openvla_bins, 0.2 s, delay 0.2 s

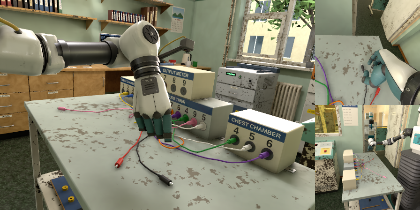R 21 69 489, 20 86 46, 7 46 -89, 11, tips 17 29 107, 18 65 108, 7 44 74, -10 40 66, -21 39 60. Base. Camera 1109, 8 -96 -27

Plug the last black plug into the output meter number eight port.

128 129 128 128 128 128 29 128 128 128 128 128 128 128 128 128 128 128 128 128 128 128 128 128 128
